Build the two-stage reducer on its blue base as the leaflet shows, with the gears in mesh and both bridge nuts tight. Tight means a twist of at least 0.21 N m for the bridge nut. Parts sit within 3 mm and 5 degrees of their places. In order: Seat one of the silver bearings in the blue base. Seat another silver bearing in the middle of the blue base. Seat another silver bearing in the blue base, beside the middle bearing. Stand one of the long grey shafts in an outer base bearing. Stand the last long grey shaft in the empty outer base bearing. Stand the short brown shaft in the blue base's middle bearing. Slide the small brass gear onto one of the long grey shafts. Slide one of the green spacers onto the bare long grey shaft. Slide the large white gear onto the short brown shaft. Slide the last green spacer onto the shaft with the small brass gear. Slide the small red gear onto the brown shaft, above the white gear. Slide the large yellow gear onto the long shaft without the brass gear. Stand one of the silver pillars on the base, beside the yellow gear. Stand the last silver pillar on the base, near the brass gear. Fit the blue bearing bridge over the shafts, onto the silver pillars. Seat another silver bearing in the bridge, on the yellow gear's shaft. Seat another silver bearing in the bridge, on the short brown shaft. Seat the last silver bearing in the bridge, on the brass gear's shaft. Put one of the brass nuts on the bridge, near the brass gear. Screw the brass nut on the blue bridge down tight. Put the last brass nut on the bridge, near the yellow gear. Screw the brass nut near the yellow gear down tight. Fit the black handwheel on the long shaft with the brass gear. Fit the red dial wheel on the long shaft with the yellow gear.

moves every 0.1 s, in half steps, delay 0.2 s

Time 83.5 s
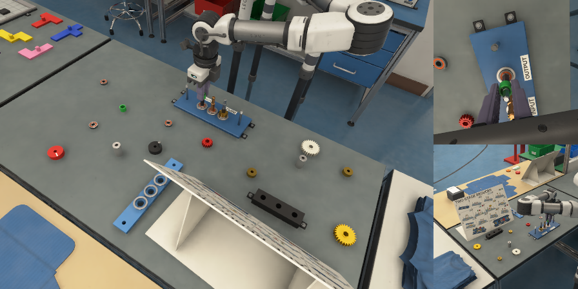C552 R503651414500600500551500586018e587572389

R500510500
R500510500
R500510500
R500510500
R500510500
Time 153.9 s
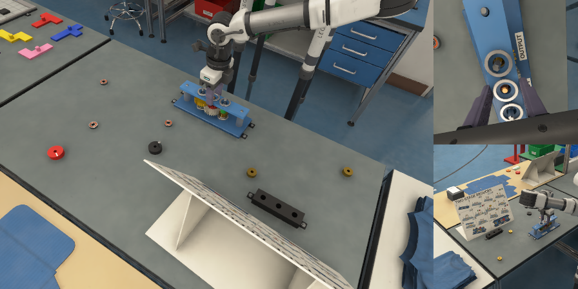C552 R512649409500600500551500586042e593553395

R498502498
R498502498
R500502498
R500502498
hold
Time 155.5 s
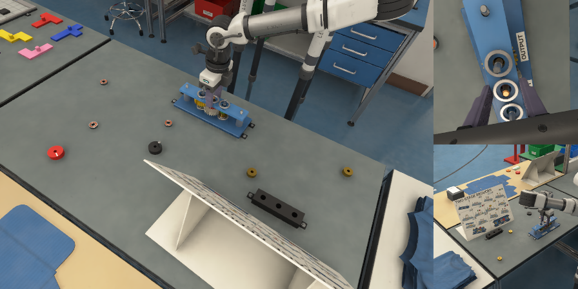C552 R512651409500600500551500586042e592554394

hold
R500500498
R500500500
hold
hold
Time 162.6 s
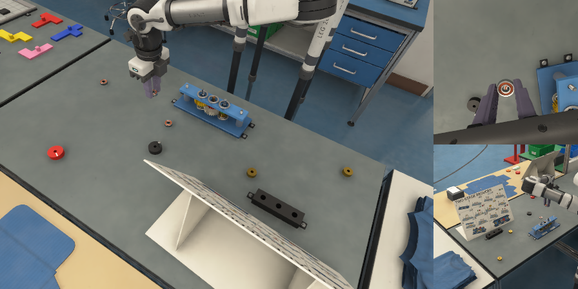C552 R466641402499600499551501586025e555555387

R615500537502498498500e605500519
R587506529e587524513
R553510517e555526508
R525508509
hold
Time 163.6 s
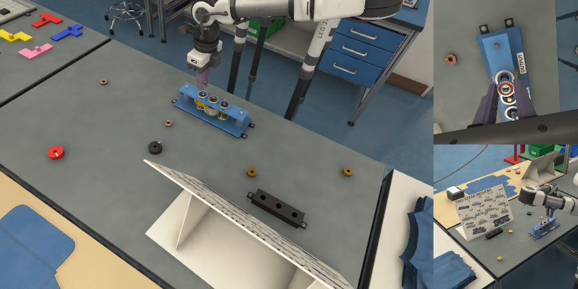C552 R503640414500600500550500586025e586554392

hold
hold
hold
R500502502
R500504502
R500506500
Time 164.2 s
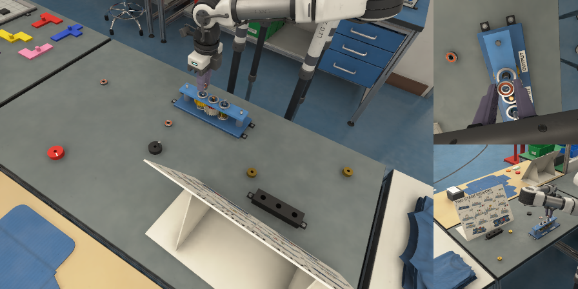C552 R503640413500600500550500587025e586554392

R500508500
R500508500
R500508500500500502500
R498508500
R498508500
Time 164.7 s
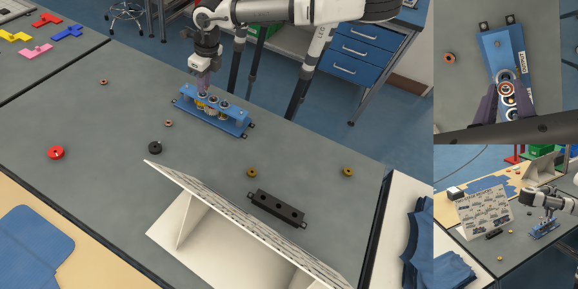C552 R503642413500600500550500586025e586555392

R500510500
R500510502
R498508502
R498508502
R500510500
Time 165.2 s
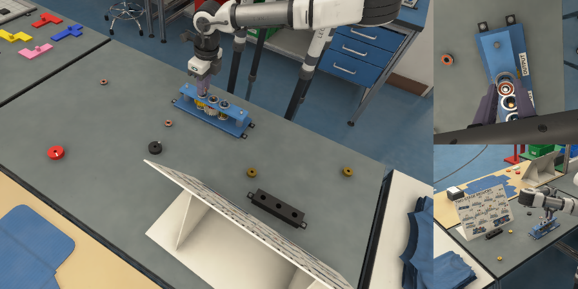C552 R503645413500600500550500587025e586557391

R500510500
R500508500
R500508500
R500510500
R498510500
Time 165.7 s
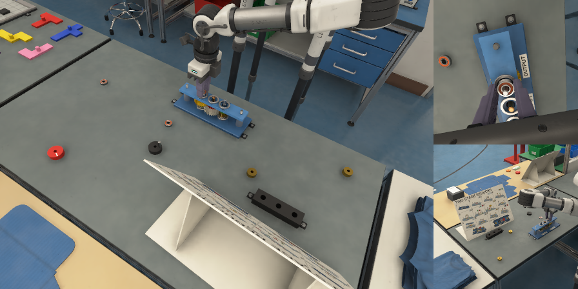C552 R503647414500600500550500587025e585558391

R500508500
R500500500
hold
hold
hold
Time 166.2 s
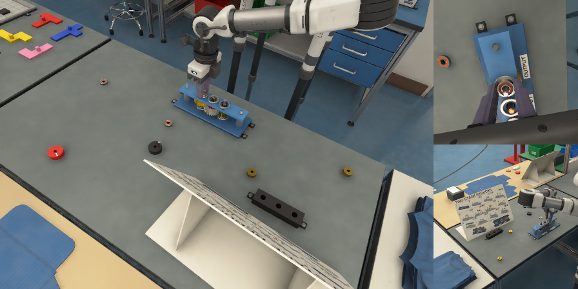C552 R503648414500600500550500586025e585558390

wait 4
R502500500500500498500
R502502500
hold
R500506500
R500510500
hold
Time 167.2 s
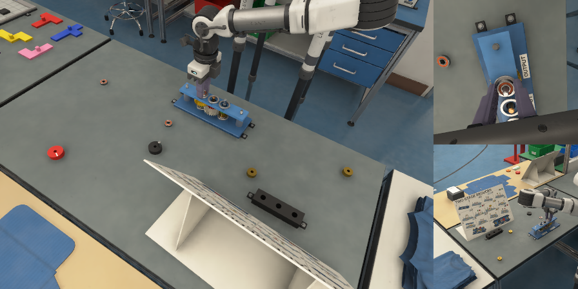C552 R503648414500600500550500586025e584558390

R500500500
hold
hold
hold
hold
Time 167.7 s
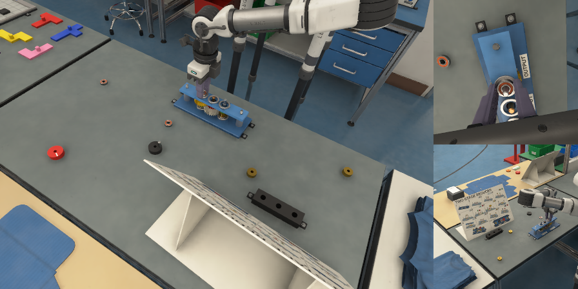C552 R503648414500600500550500586025e584558390

hold
R500500498500500500511
hold
hold
hold
hold
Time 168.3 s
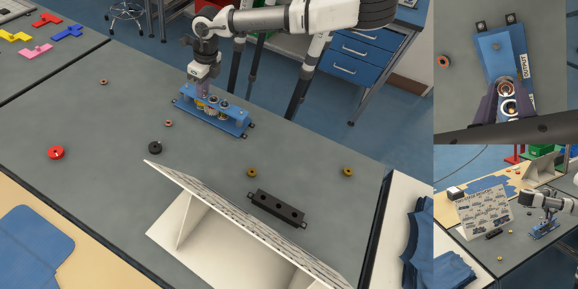C552 R503648414500600500550500586029e584558390

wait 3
R493480504
R475462508500500500514
R434470517
R394490528
R375502535
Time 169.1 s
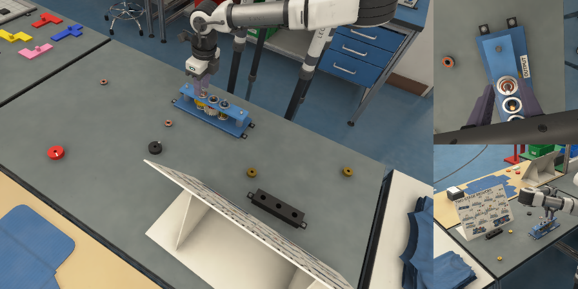C552 R502645414500600500550500587036e582556390

R373506535
R375510535
R375516535
R372522533
R374526533500500502500
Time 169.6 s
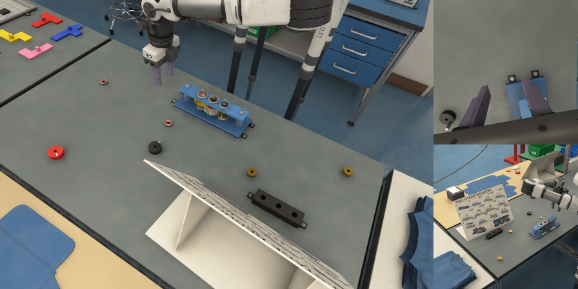C552 R469643423501600500550500587050e547560387

R377528534
R376530532
R376532530
R385534528
R422538520
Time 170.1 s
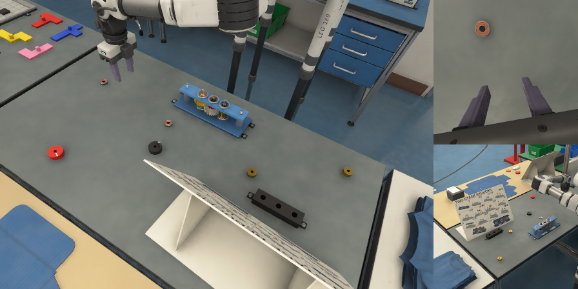C552 R435650432501600500550499587050e514569396

R461542509
R486530501
hold
hold
hold
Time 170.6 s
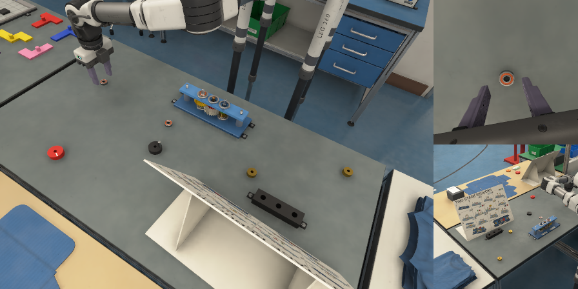C552 R417659437501600500550499587050e498577407

R500500498500500500488
R500504500
R499508504
R497510507
R497510507
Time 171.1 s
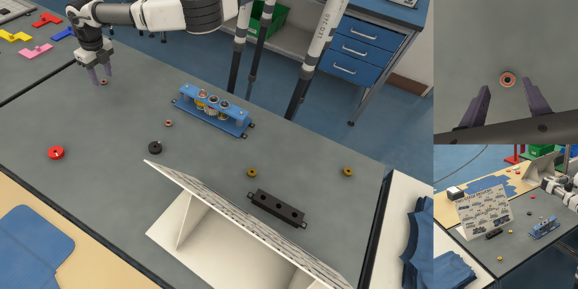C552 R417660437500600500550500587050e498578407

R499510504
R498510500
R500510500
R500512500
R500512500
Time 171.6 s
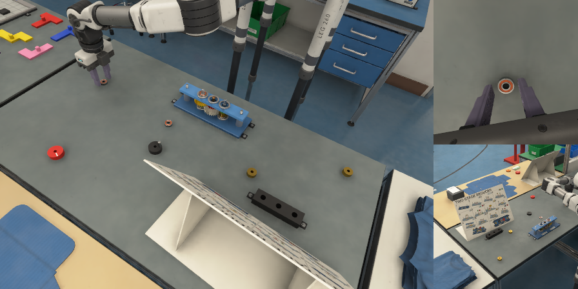C552 R416663438500600500550500587038e497579407

R500512500
R500512500
R500500500
hold
hold
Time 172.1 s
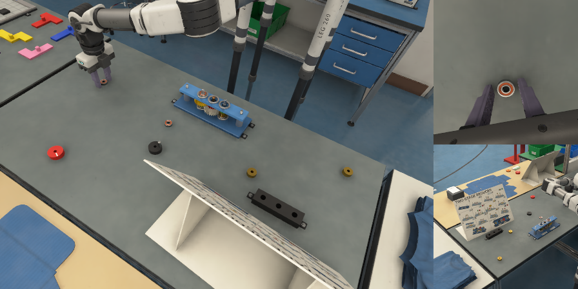C552 R416665438500600500550500587038e497580408

hold
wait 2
R500496500500500500462
R500492500
hold
hold
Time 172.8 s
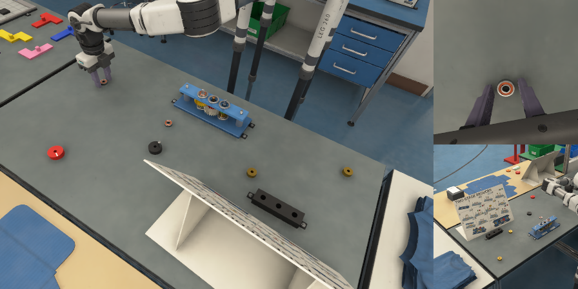C552 R416664438500600500550500587036e497580408

hold
R503478497
R513454495
R546442485
R581444476
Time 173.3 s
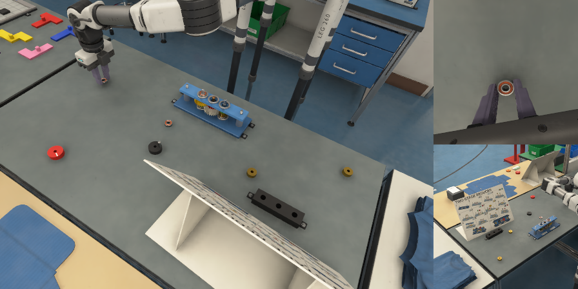C552 R417661437500600500550500587025e498579407

R599448467
R607452467502500500500
R609454467
R609454467
R609456465
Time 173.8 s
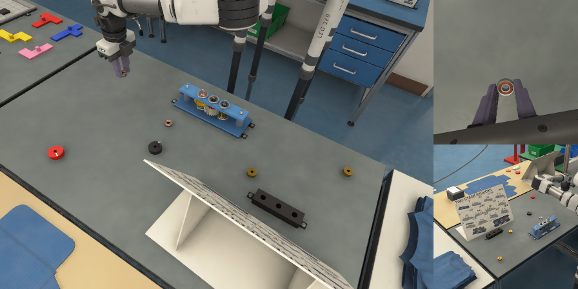C552 R440647430499600500550500587025e517567395

R611458465
R613462464
R613468466
R615478466
R617486463
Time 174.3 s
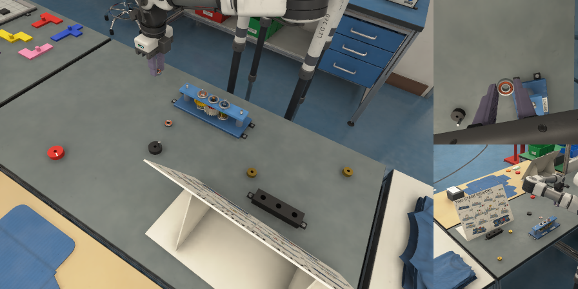C552 R470635421499600500550500587025e548557387

R617492463
R615500464
R607520465
R592538471
R556546483
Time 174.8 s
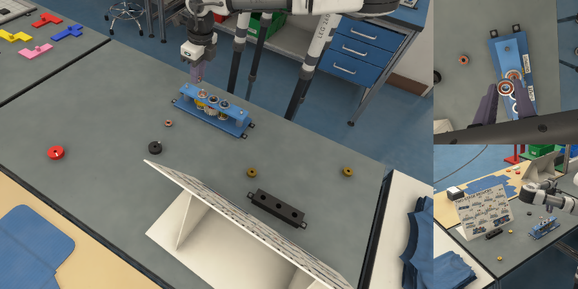C552 R498633412499600501550500587025e584552392

R523544493
R503528497
R500510500
hold
hold
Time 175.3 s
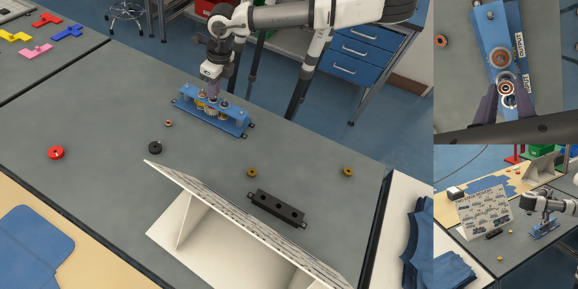C552 R512643408500600501550499586025e597557396

hold
R500502500498500500500
R500506502
R500508502
R500508500
R500508500
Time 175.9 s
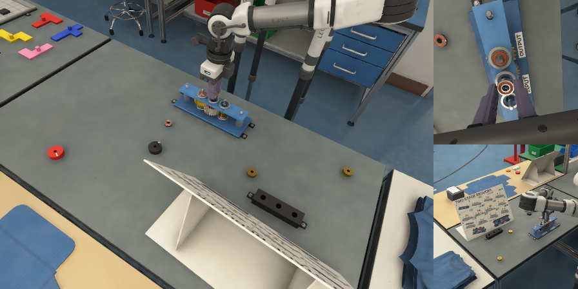C552 R512644409500600500550500587025e597557396

R500508500
R500508500
R500508498
R500510498
R500510500
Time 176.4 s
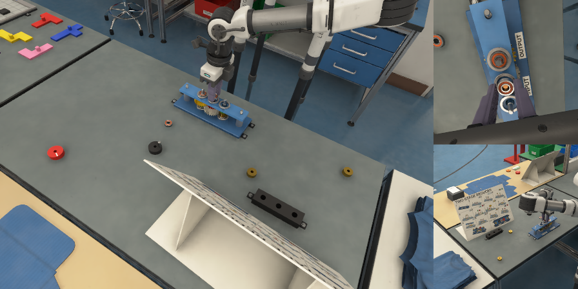C552 R512646409500600500550500587025e596558395

R500508500
R500508500
hold
R500500500
hold
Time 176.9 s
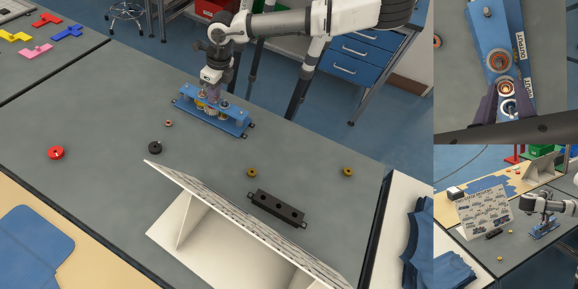C552 R512648408500600500550500587025e596559395

hold
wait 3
R500500500500500500511
hold
hold
hold
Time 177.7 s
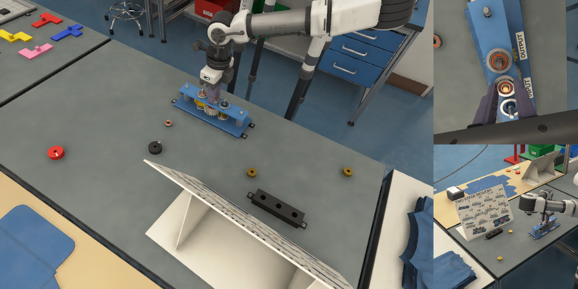C552 R512648409500600500550500587025e596559395

R500492500
R498474498
R484460493500500500514
R452456480
R425462466
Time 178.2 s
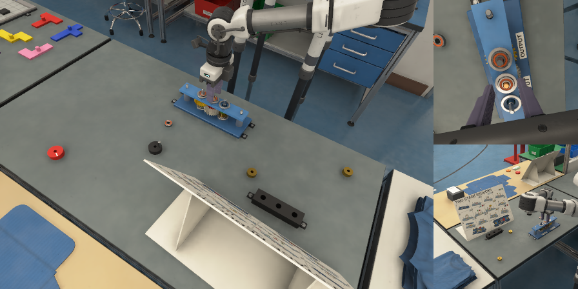C552 R512645408500600500550500587036e596558395

R406480458
R404506456
R411538461
R425566466500500500500
R440582473
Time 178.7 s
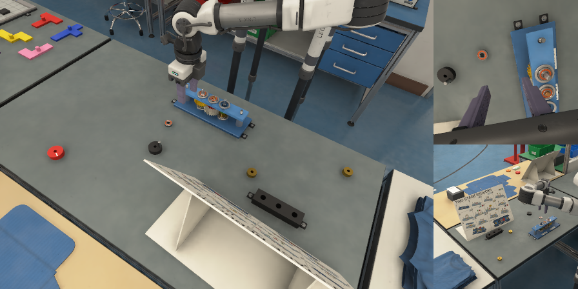C552 R490640398500600500550500587050e578557389

R459582481
R477564491
R493542495
R500520498
hold
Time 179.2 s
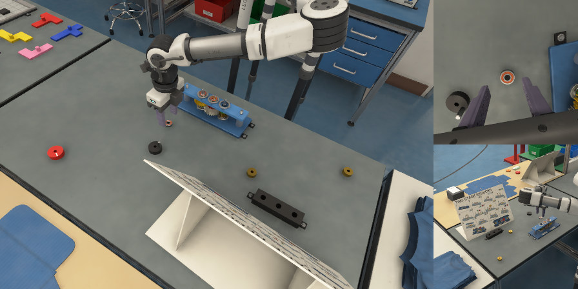C552 R477658393501600500550499587050e562569385

hold
hold
R500502502500500500488
R499504504
R499508506
R499510506
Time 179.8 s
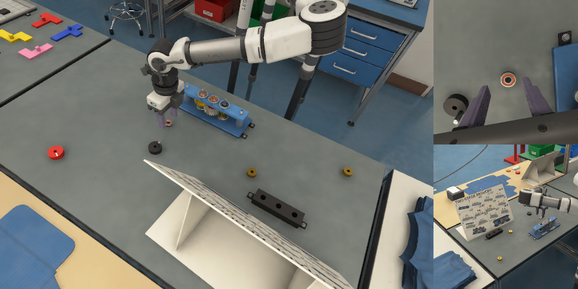C552 R477660393500600500550500587050e562571384

R499510506
R499510504
R498510502
R500512500
R500512500
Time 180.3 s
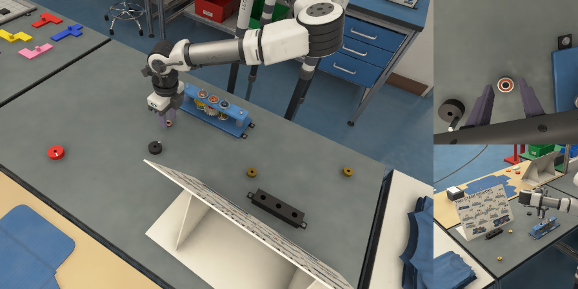C552 R477662395500600500550500587038e561572384

R500512500
R500512500
R500512500
R500500500
hold
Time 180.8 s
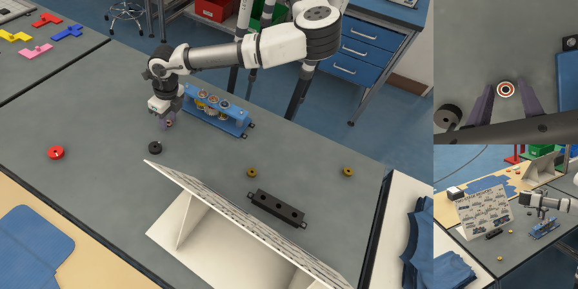C552 R477665395500600500550500587037e561574384

hold
hold
hold
hold
R500496500500500500462
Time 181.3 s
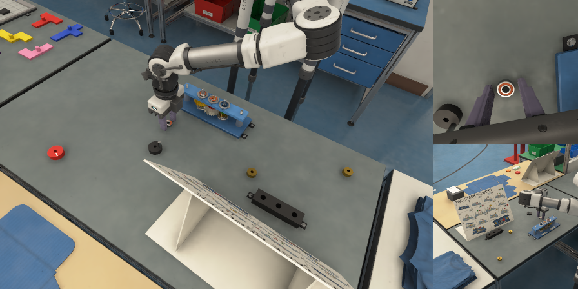C552 R477665395500600500550500587038e560574384

R500492500
hold
hold
hold
hold
hold
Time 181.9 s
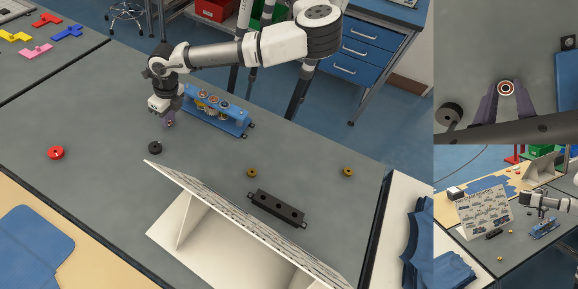C552 R477664395500600500550500587025e561573384

R504474501
R515446505
R549426509
R586422515500500500500
R605424521
R612432524
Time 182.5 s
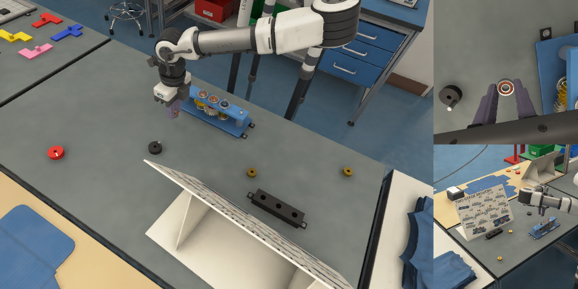C552 R485652396500600500550500587025e567566385

R618450524
R618472522
R592492518
R560506513
R528508506
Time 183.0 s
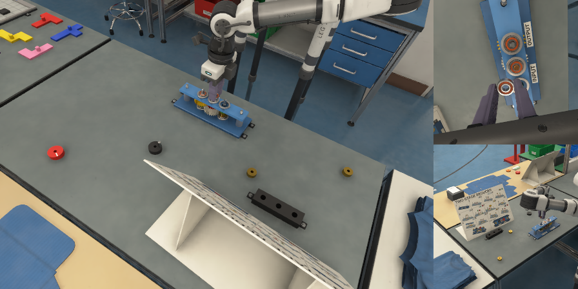C552 R515639402500600500550501587025e599553398

R509504502500500500500
hold
hold
R500502500
R500504498
R502508498
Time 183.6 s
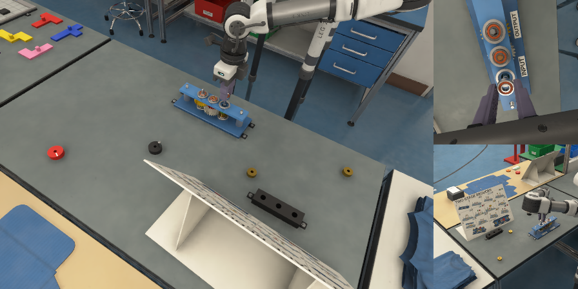C552 R520640404500600500550500587025e606553402

R502510498
R500508500
R498508500
R500508500
R500508500
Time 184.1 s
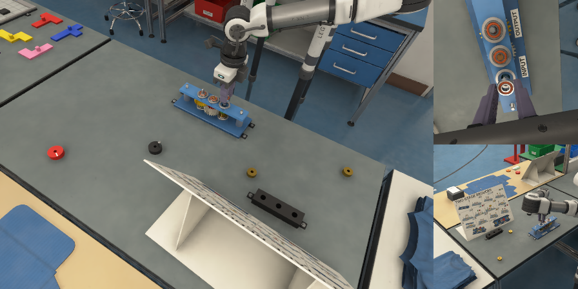C552 R521641403500600500550500587025e606554402

R500508500
R500510500
R500510500
R500508500
R500508500
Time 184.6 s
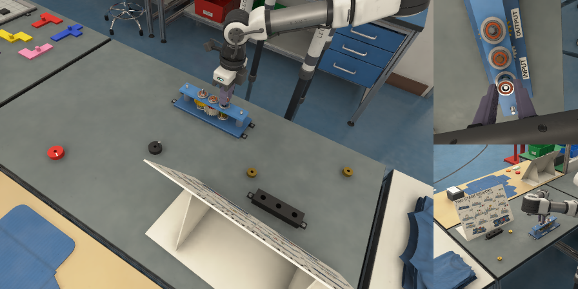C552 R520644403500600500550500587025e606555401

R500510500
R500510500
R500508500
R500508500
R500510500
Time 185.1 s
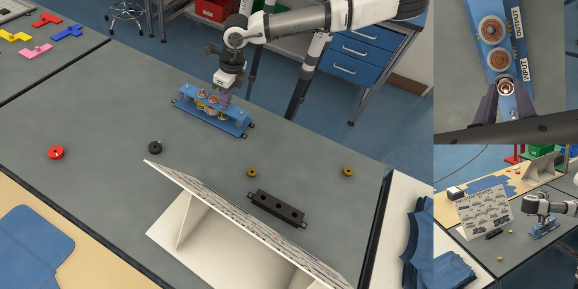C552 R521647403500600500550500587025e605556400

R500510500
hold
hold
R500500500
hold
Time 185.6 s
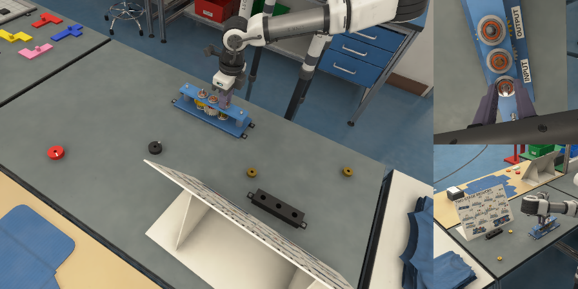C552 R520648403500600500550500586025e605557400

hold
hold
R500500500500500500511
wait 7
R500492500
R502474500
R506450488500500500516
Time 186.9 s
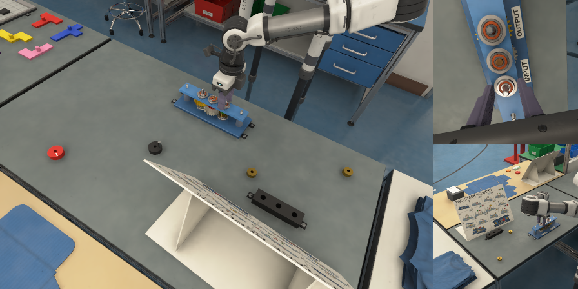C552 R520648403500600500550500587036e605557400

R512426464
R523428437
R533464410
R539502393
R540532388
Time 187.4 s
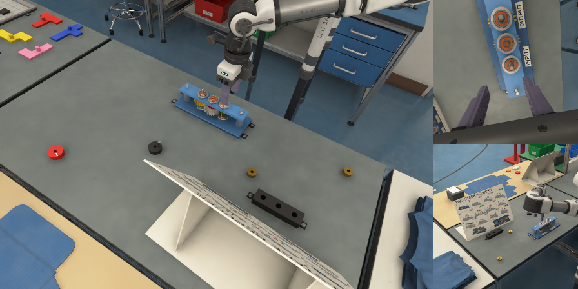C552 R523634396500600500550500587052e609550406

R541548392
R538558397
R537564399
R536568404
R529566420
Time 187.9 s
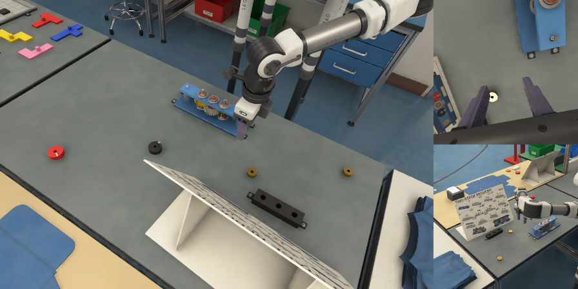C552 R534641368500600501550499587052e612558405

R518558451
R506542480
R501522496
R500506500498500500500
hold
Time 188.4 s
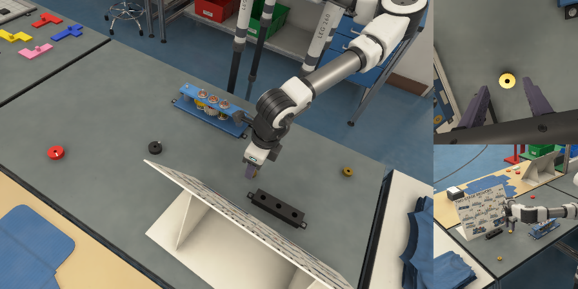C552 R540657351500600501550499587052e609569401

R500500500
R500506500500500500488
R501516504
R501526506
R501528504
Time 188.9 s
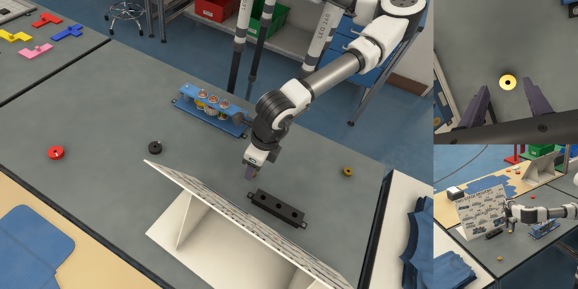C552 R540658351499600500550500587052e609570401

R500524500
R500514500
R500506500
hold
R500500500498500498460
